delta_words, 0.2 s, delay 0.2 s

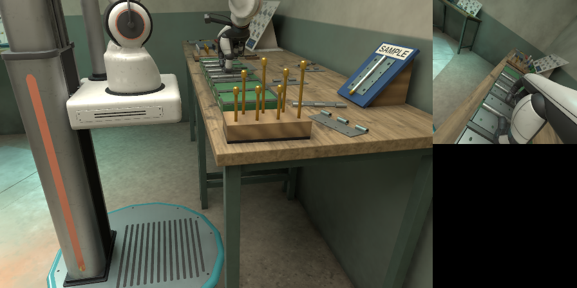R 24 255 1175, -9 99 11, -15 -12 98, 25, tips 24 35 154, 25 99 157, 9 64 88, -15 61 80, -31 60 72. Base. Camera 1118, -1 43 90, 100 2 0

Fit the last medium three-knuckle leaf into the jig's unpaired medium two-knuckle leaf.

R up 6 tipaway 0 open 6t499496502i499504501m500499503r500499502l500499502
